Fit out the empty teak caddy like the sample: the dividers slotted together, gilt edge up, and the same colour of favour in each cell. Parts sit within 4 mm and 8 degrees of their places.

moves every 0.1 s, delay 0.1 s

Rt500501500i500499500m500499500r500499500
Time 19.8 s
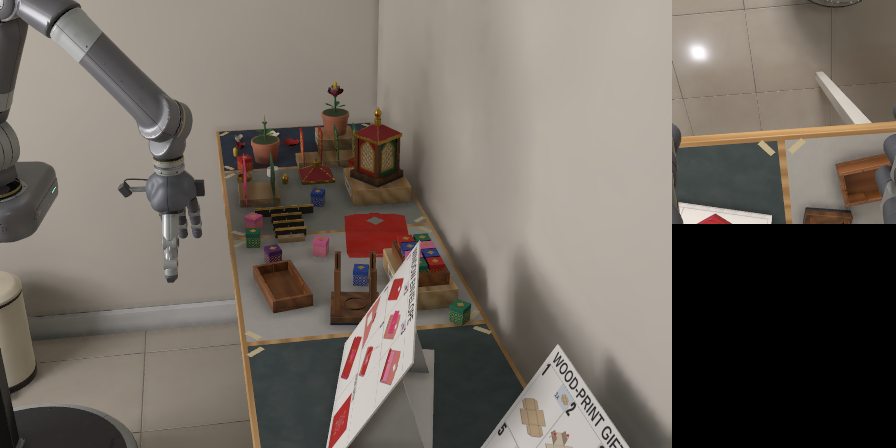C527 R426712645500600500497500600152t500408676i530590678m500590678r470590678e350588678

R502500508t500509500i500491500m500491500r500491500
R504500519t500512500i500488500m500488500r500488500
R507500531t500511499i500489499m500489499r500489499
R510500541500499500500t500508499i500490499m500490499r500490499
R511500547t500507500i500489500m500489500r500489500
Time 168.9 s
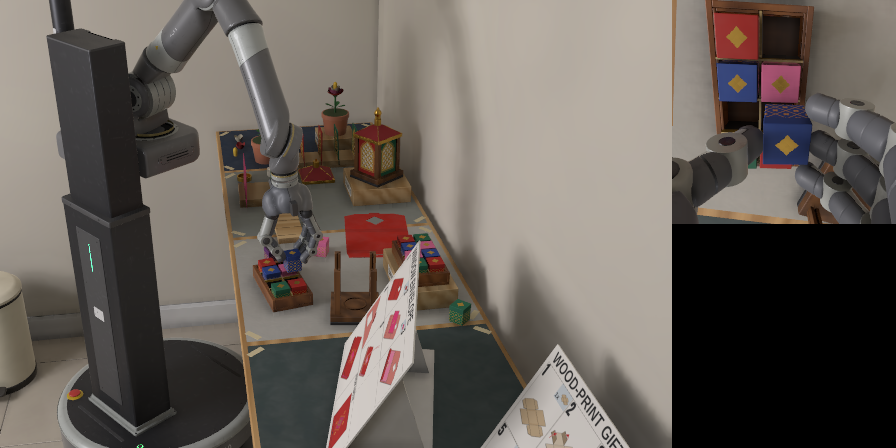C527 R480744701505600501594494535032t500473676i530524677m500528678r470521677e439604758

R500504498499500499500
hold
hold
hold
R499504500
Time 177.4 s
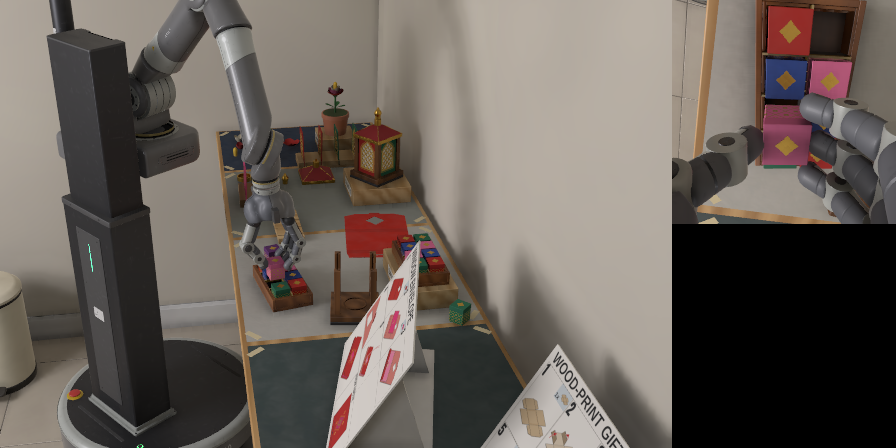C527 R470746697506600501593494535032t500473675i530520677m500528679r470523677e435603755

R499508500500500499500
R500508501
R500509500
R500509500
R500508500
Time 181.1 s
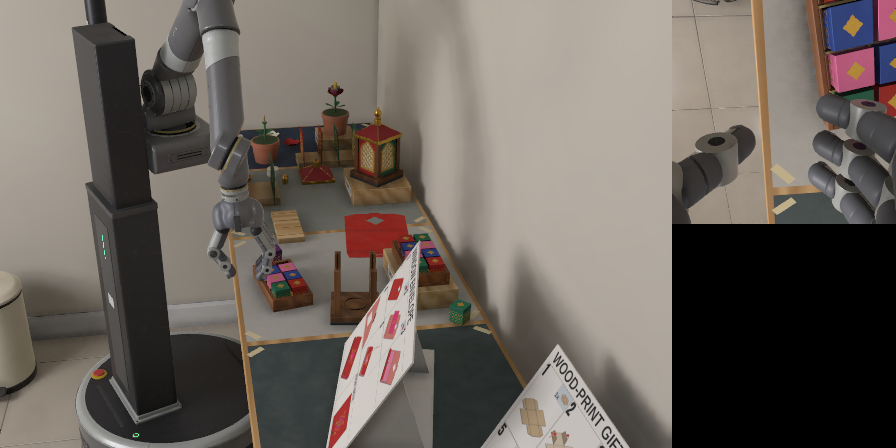C527 R453744682507600499600493506044t500466675i530532678m500533678r470532678e436602750

B528498427
B527498428
B525498433
B523498440
B520499449
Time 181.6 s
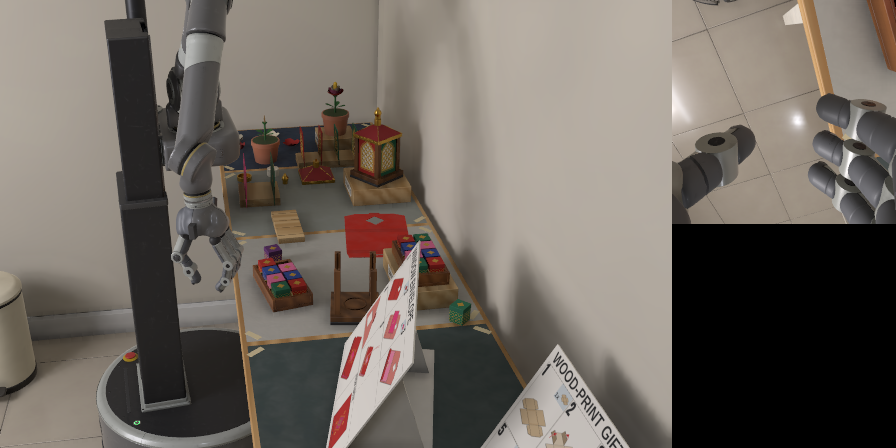C527 R434744674507600497597493479044t500466675i530532678m500533678r470532678e436602743

B516499459
B512499468
R500500500 B507499479
B503499491
R501500500
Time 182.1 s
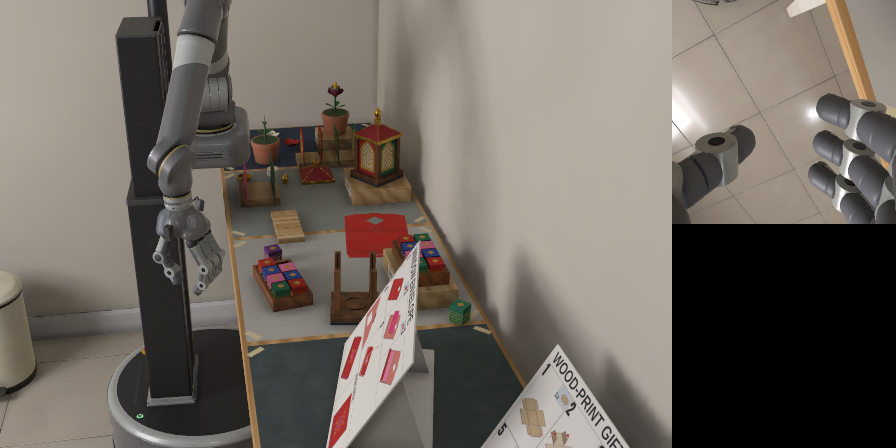C527 R426744671506600496594493467044t500466675i530532678m500533678r470532678e436602739

hold
hold
hold
R502488500 B500500500
R506476500500501500500
R517469500500503500500
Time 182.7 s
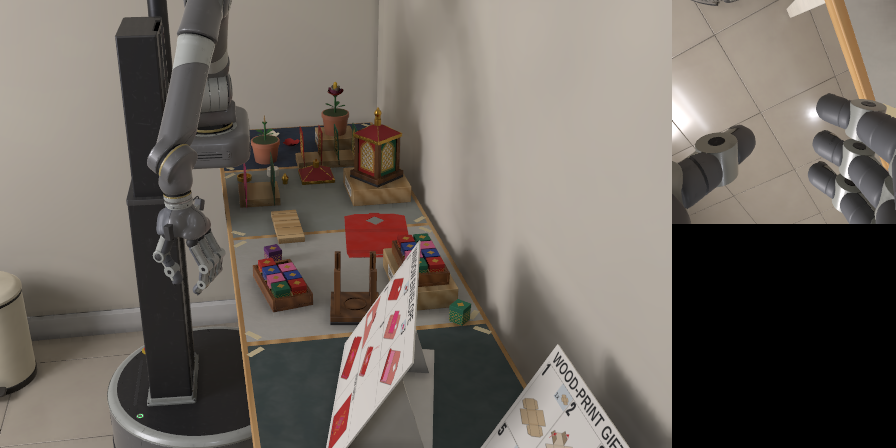C527 R426742671506600496594493467044t500466675i530532678m500533678r470532678e436601741

R529469500501506500500
R540475499502511500500
R546483499502515500500
R548491499502516500500
R549495498502517499500
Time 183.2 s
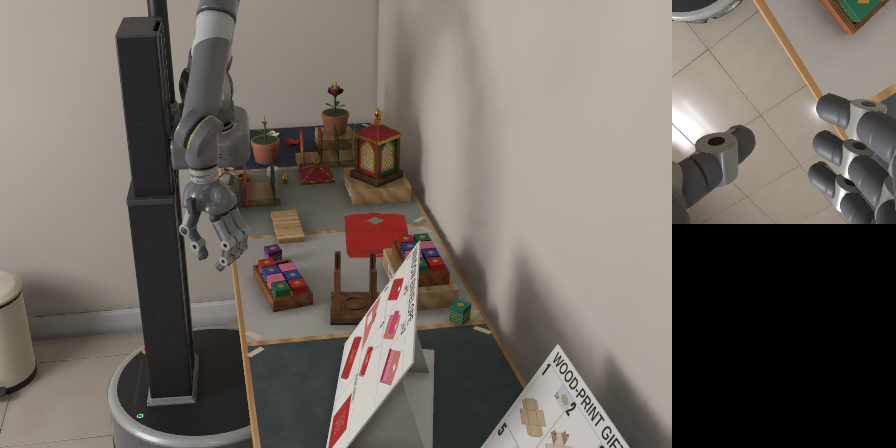C527 R446727671506600497586493449044t500466675i530532678m500533678r470532678e447597751

R548499499502517499500
R548500499501517499500
R548500499501517499500
R548500500501518498500
R548500499501518498500
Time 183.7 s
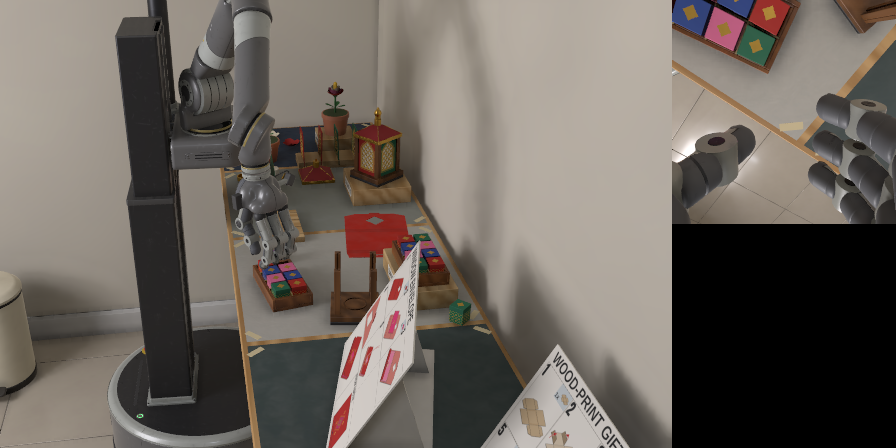C527 R471726671506600498566494425044t500466675i530532678m500533678r470532678e458600753

R548500499501517498500
R548500499501517498500
R548500499501517498500
R548500499500517498500
R548500499500517498500
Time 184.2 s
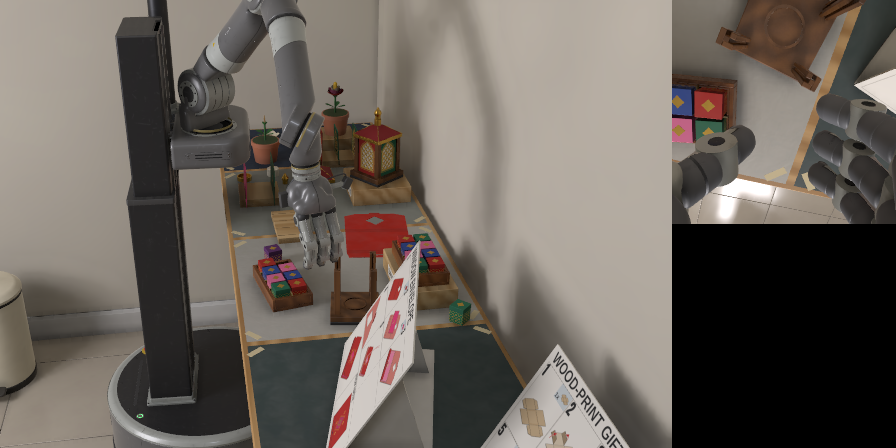C527 R498726671509600498537495407044t500466675i530532678m500533678r470532678e471607755

R548500499500518498500
R547500499501518498500
R548500499500517498500
R548500499500517498500e525522506
R548500500500517498500
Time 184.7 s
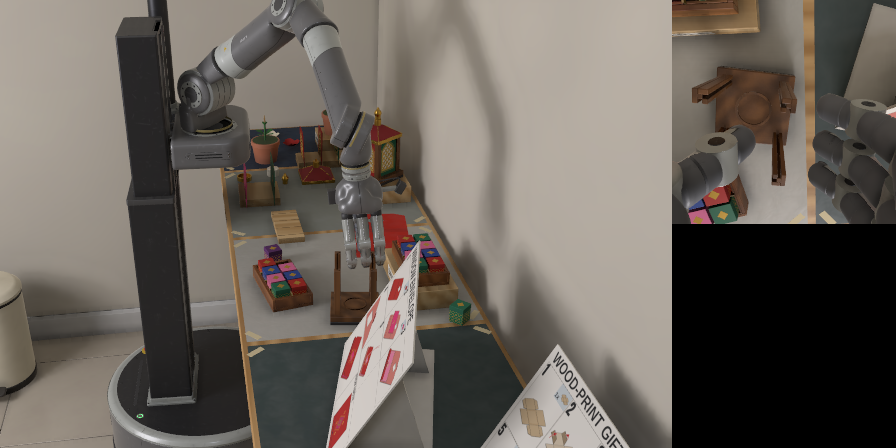C527 R525726670510599496503495400044t500466675i530532678m500533678r470532678e485617757

R548501499499517497500
R547502498499518497500
R547504499499518498500
R547509499499517498500
R546514499499517497500
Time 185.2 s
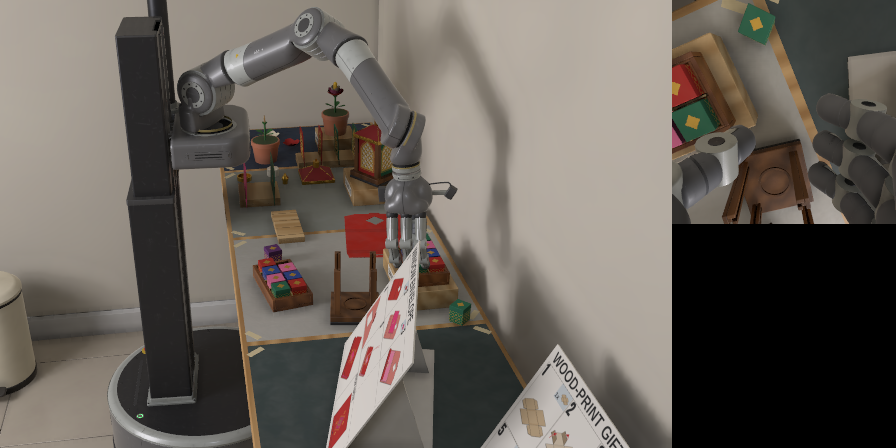C527 R552727670511599492469496405044t500466675i530532678m500533678r470532678e497632759

R541520499499516497500
R536526499499515498500
R527529499499512498500
R518530499499508498500
R509526498499505498500
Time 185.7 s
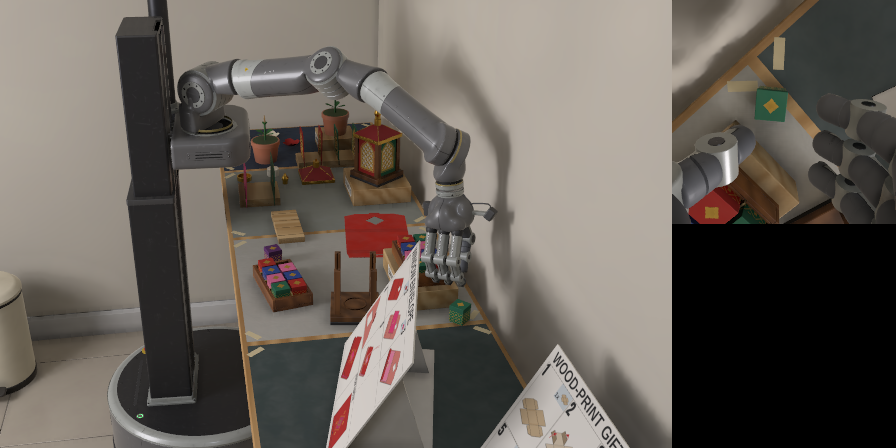C527 R574741670511599488442496419044t500466675i530532678m500533678r470532678e504657754

R504522498500503498500
R501516499500502499500
R500511500
R501505500
hold
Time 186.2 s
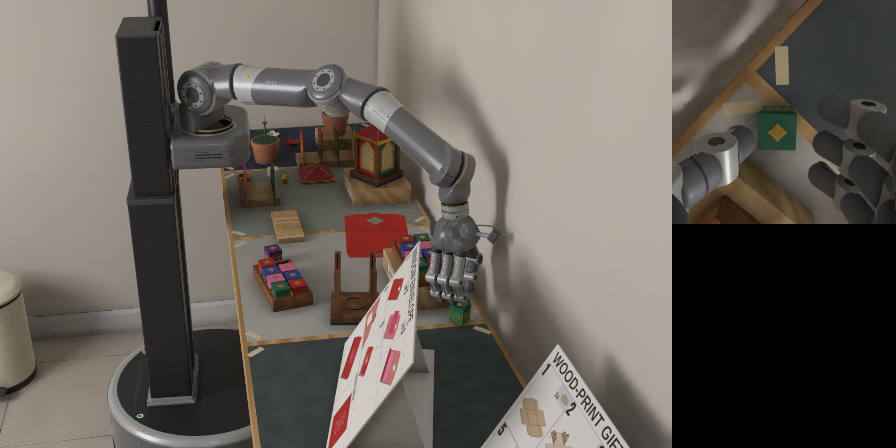C527 R576750670511598487438497422044t500466675i530532678m500533678r470532678e505662752

hold
hold
R500506503
R499513504500499500500
R499515503
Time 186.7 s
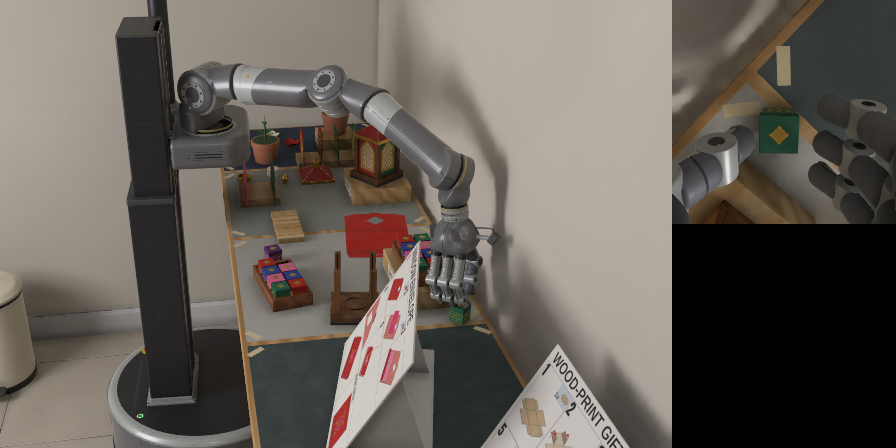C527 R576753671512598487438497421044t500466675i530532678m500533678r470532678e505663753

R499513501499499500500
R500510500
R500506500
R500503499
hold
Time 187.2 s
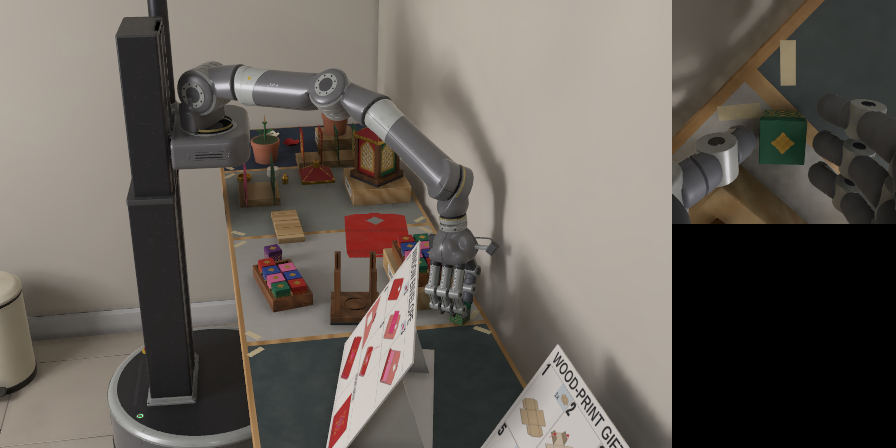C527 R576758671512598486439496421044t500466675i530532678m500533678r470532678e506665753

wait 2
Rt500504501i500495500m500494500r500495500
R500501500501500500500
Rt500504500i500495500m500494500r500495500
Rt500506500i500495500m500495500r500495500
R500500501t500503500i500499500m500498500r500499500
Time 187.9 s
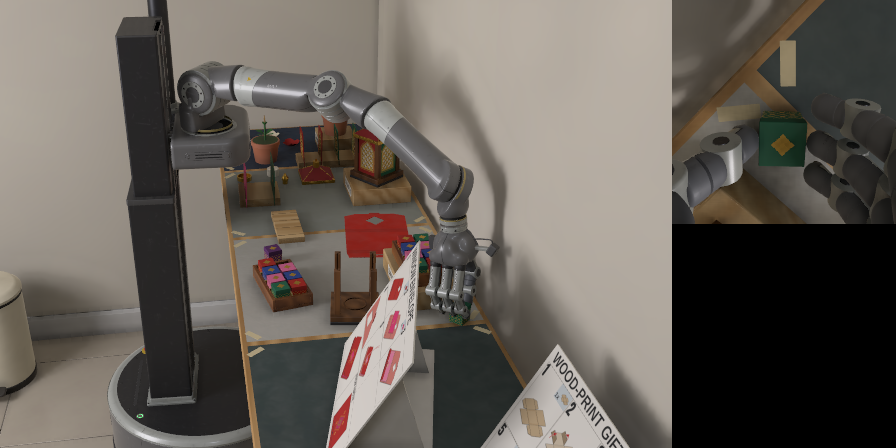C527 R576759671512598487439497421036t500469676i530528678m500527678r470528678e505666752

Rt500505498i500498499m500497499r500498499
Rt500506498i500498499m500496498r500498499
hold
R500498500t500506499i500498500m500493499r500497500
R500487500m500493499
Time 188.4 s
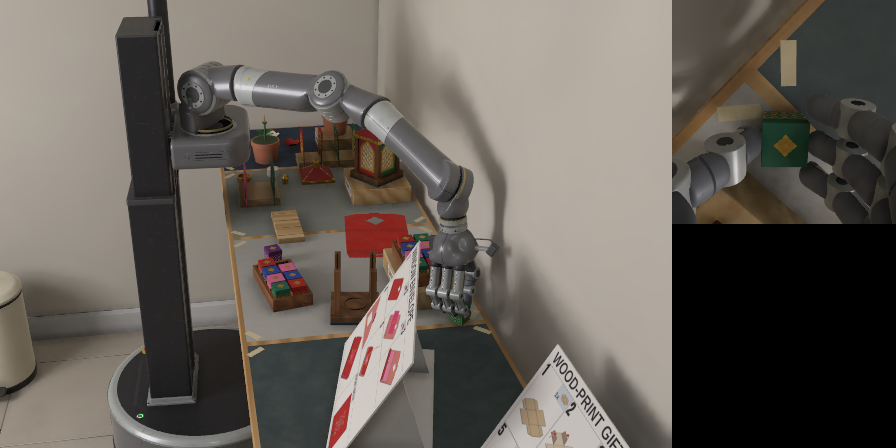C527 R576759671512598487439497421032t500472675i530525677m500528678r470524677e505666752

R498474501
R494462503500499500500i500498500m500491498
R490455505500498500500t500506499r500499500
R483454509500496501500e498458520
R475457513500493501500e496454524
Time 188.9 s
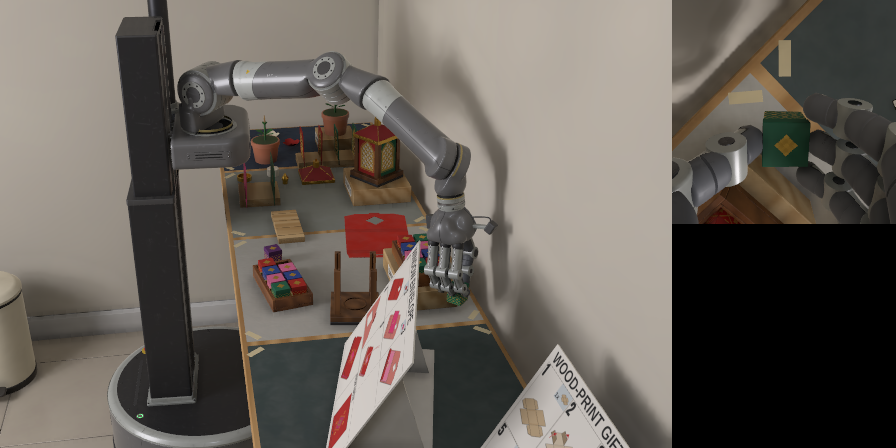C527 R574743672513598487440497420032t500473676i530522677m500528679r470522677e505653757

R468463516500490501500t500505498m500493498
R462468518500488501500t500504499i500501500
R457476521500488501500t500503499m500494498r500501500
R455483523501488501500t500502499
R454489524501487501500i500501500
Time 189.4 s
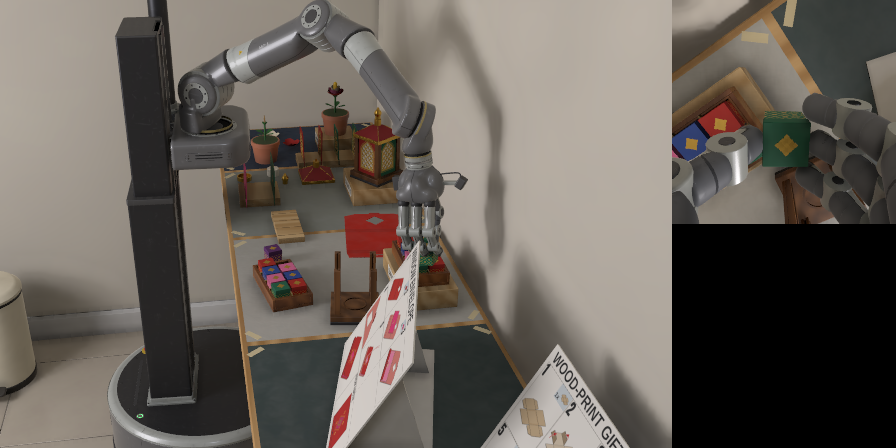C527 R555724681515598488456496410032t500473676i530522677m500528679r470521677e498625770

R453493523500487502500t500503499m500492498
R452497523500488502500t500506498i500499500m500492498r500499500
R452499524500488501500t500507498
R452500524500487501500m500492498
R452500523501487501500
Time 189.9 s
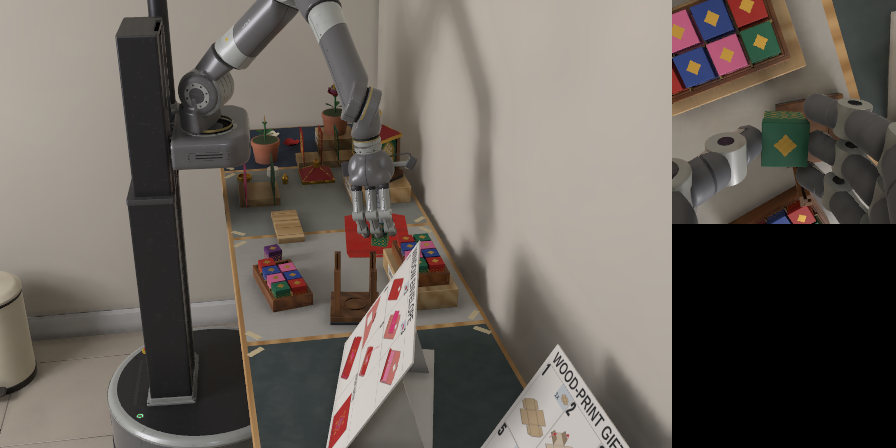C527 R529721694517598491479495402032t500472676i530522677m500527679r470522677e481604778

R453500523501488501500
R453500523500488501500
R452501523500488501500
R453503523500488501500
R454508522500487501500
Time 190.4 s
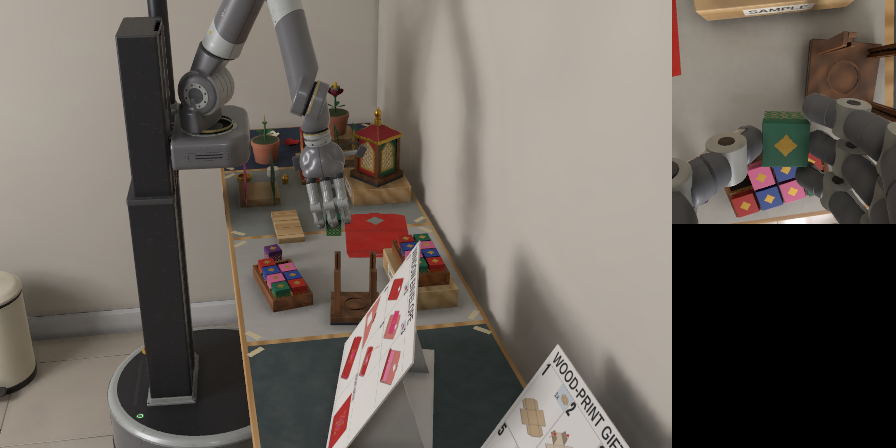C527 R499721708518598495505494400032t500473676i530522677m500527679r470521677e457588782

R455513522501487501500
R459520520501489501500
R465526517500490501500
R474529512500491501500
R482530508500493501500
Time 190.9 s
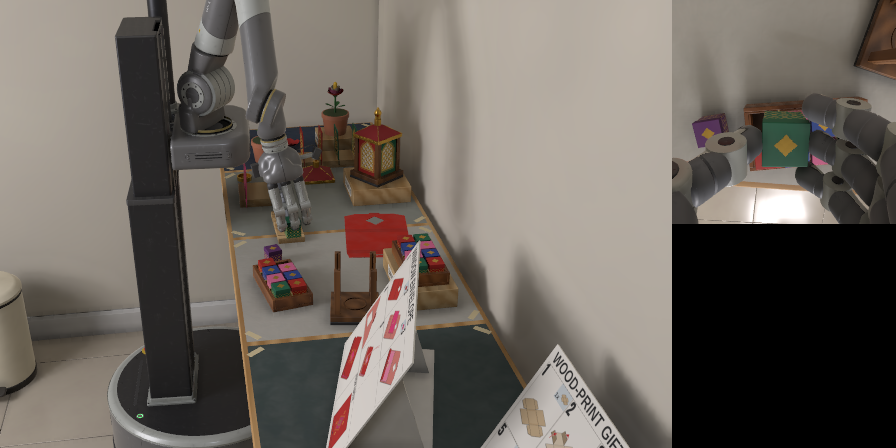C527 R478730718519598499526494404032t500473676i530522677m500527679r470521677e449586780

R490528505500496501500
R495523502500498500500
R498517501
R499512501500499500500
hold
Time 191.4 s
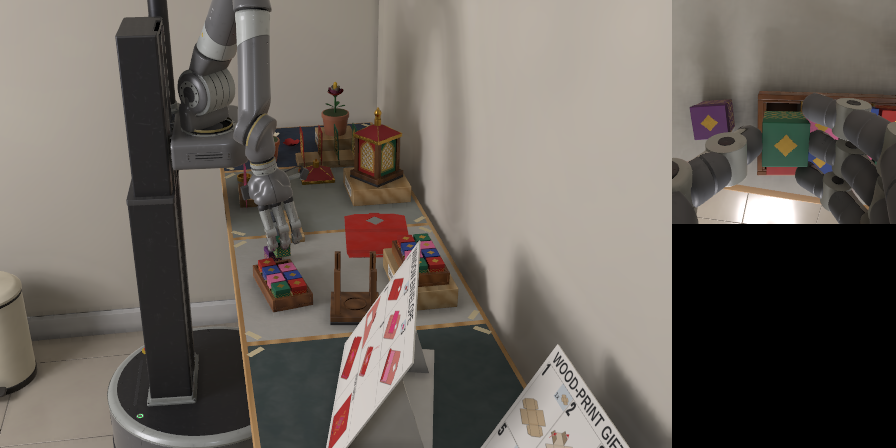C527 R473744720518598500533494406032t500473676i530522677m500527679r470521677e455591769

R500501500
hold
hold
R501503499
R501506499499501501500
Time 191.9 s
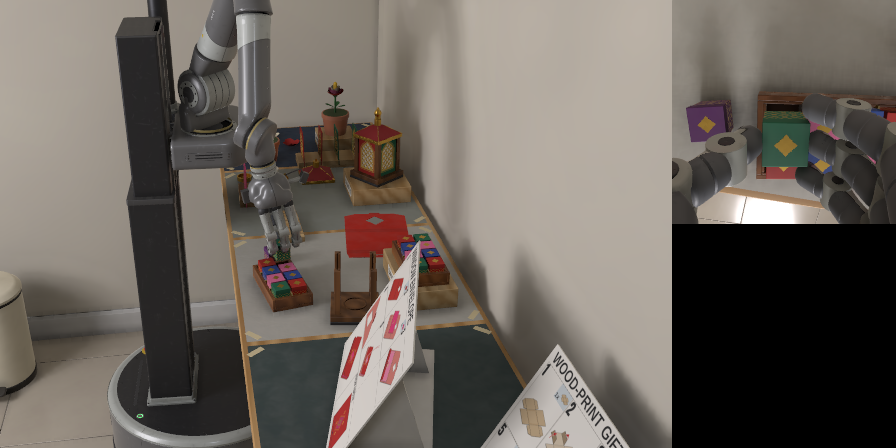C527 R473745720518598500534494406032t500473676i530522677m500527679r470521677e455591768

R501508499
R501509500500500500500
R500509500
R499507500
R500505500t500505499m500491498
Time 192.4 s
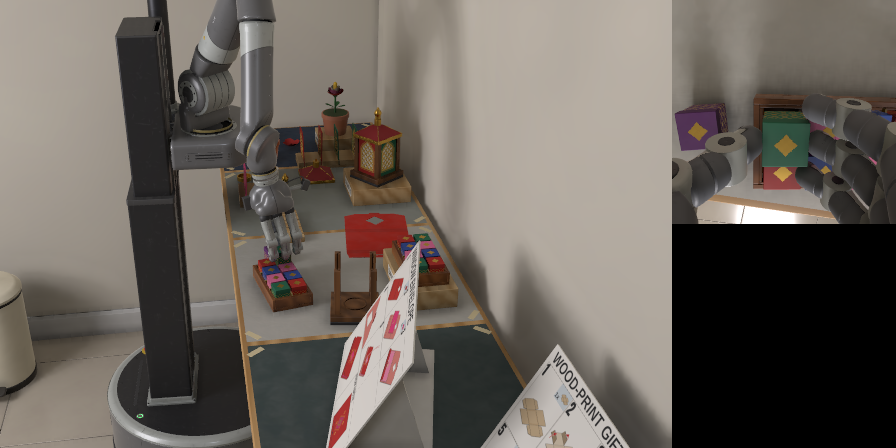C527 R473751720517599500533494406032t500473676i530522677m500527679r470521677e457594764

R500504500
R500502500
Rm500492498
Rm500493498
Rt500505499
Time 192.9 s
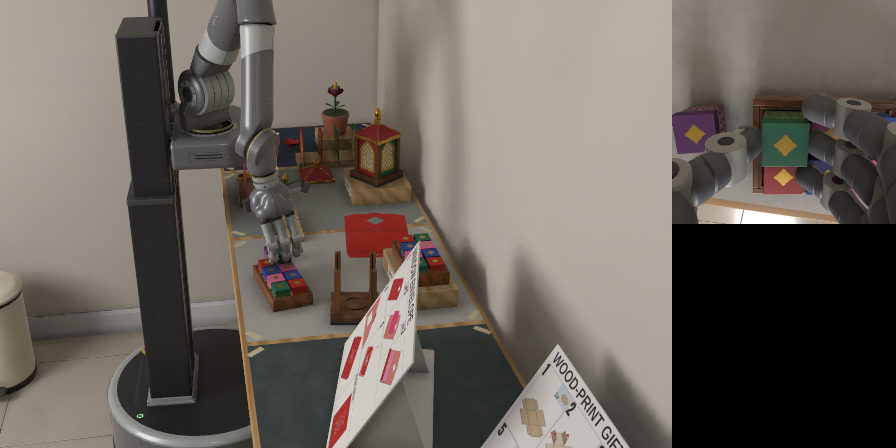C527 R473752720517599499533494406032t500472676i530522677m500527679r470521677e458594763

Rt500503499m500495499
R500499500t500501500m500498500
R500498500t500499500i500501500m500501500r500501500
R500498500t500498500i500503500m500502500r500503500
R500496500t500496500i500504500m500503500r500504500
R499486500t500495500i500505500m500504500r500505500
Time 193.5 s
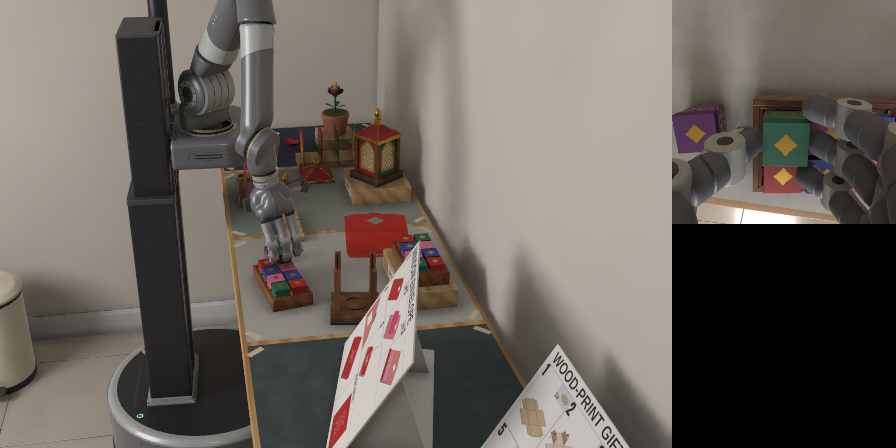C527 R473751720517598499533494406035t500471676i530523677m500529679r470522677e457594763

R499474500t500495499i500507500m500504499r500508500
R500463501t500497500i500507501m500502499r500507501
R501456500
R500455500t500499500
R500459500r500502500
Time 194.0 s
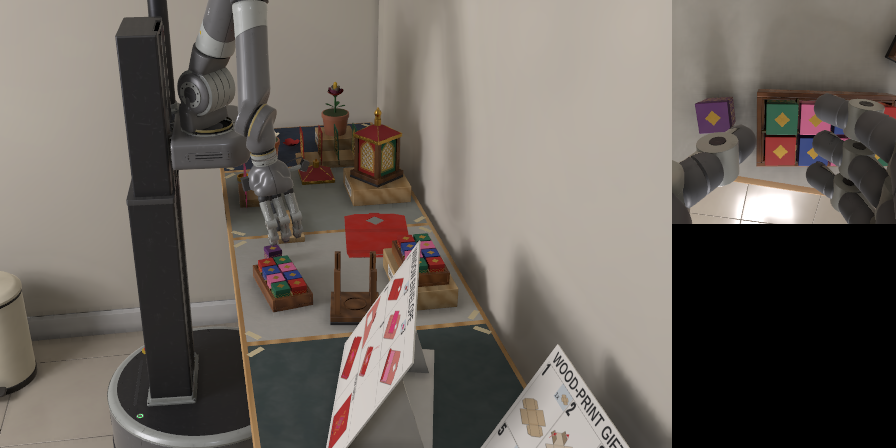C527 R473735720518598499533493406044t500466676i530531678m500533678r470531678e449586777

R500469499
R500479499
R500489499
hold
hold
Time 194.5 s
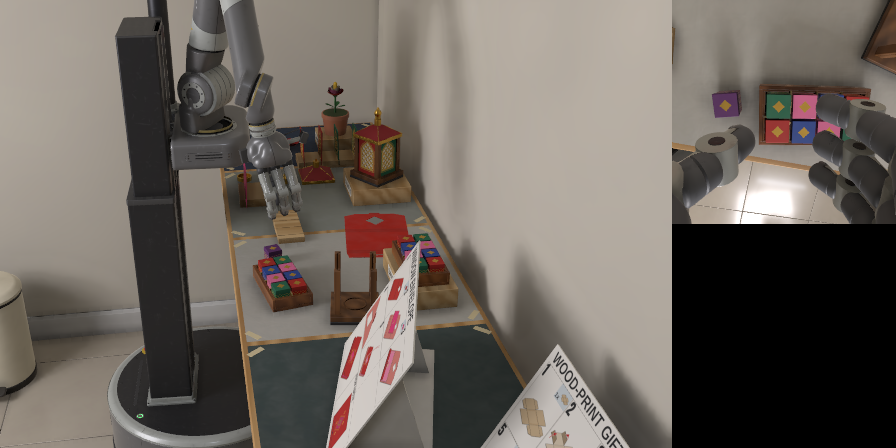C527 R473720720518598499533493406044t500465676i530532678m500533678r470533678e437582786

hold
hold
hold
hold
hold
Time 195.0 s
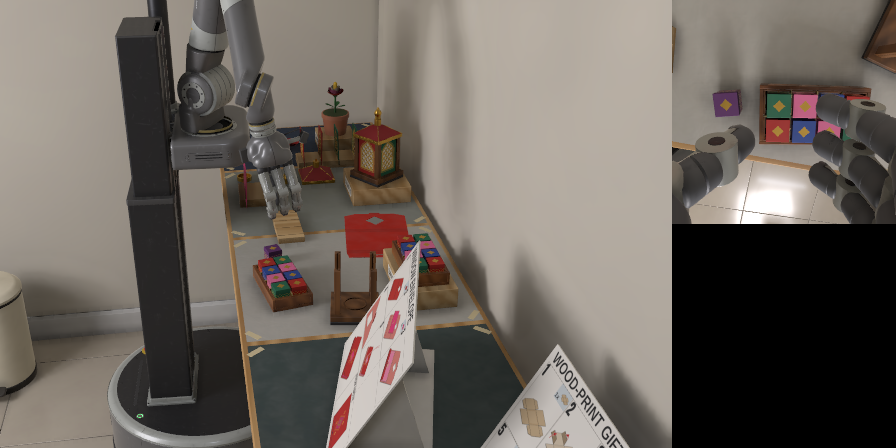C527 R473720720517598500533494406044t500465676i530532678m500533678r470533678e438582786

hold
hold
hold
hold
hold
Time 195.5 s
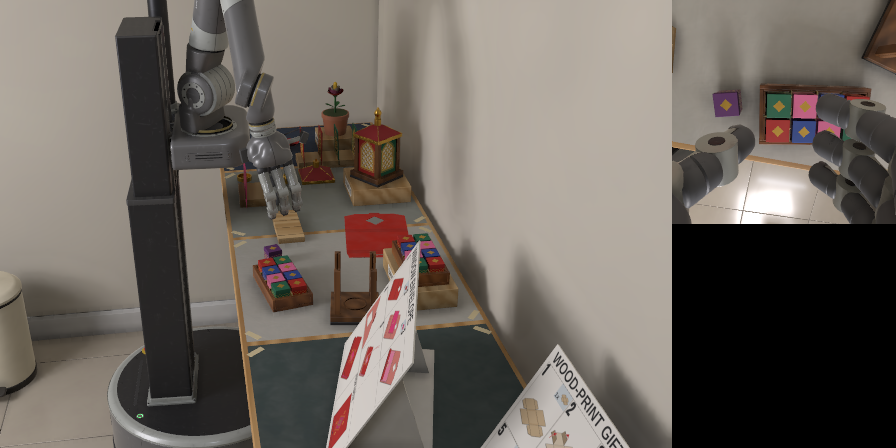C527 R473720720517598500533494406044t500465676i530532678m500533678r470533678e438582786

done
